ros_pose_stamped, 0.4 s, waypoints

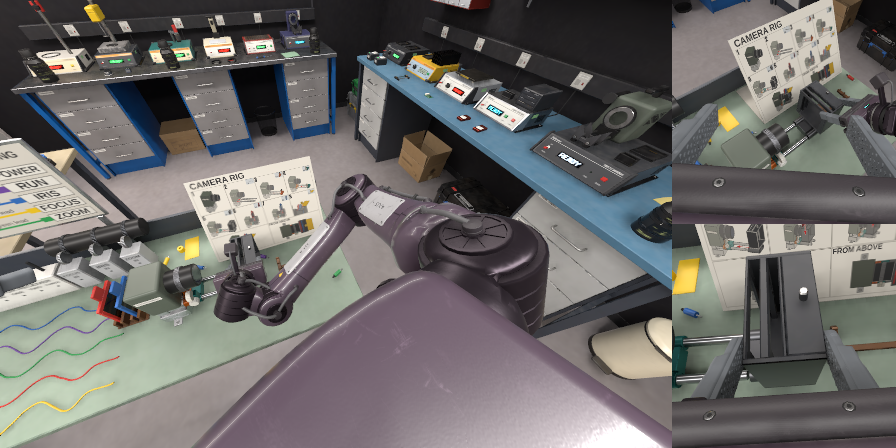R 506 -100 175, 70 -32 -64, -43 -90 -2, 66. L 550 161 473, 34 -78 -53, -92 -38 -3, 110. Base. Camera 109 -54 745, 43 -45 -78, -72 -69 0
right_pose: {position: {x: 0.5064, y: -0.0996, z: 0.1750}, orientation: {x: 0.882, y: -0.203, z: 0.418, w: 0.083}}
right_gripper: {position: 0.0658}
left_pose: {position: {x: 0.5500, y: 0.1614, z: 0.4727}, orientation: {x: 0.722, y: -0.493, z: 0.412, w: 0.258}}
left_gripper: {position: 0.1100}
base: {forward: 0.0000, left: 0.0000, turn_left: 0.000}

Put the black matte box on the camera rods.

right_pose: {position: {x: 0.5102, y: -0.0896, z: 0.1766}, orientation: {x: 0.882, y: -0.198, z: 0.419, w: 0.080}}
right_gripper: {position: 0.0557}
left_pose: {position: {x: 0.5499, y: 0.1614, z: 0.4727}, orientation: {x: 0.722, y: -0.493, z: 0.412, w: 0.258}}
base: {forward: 0.0000, left: -0.0001, turn_left: 0.000}
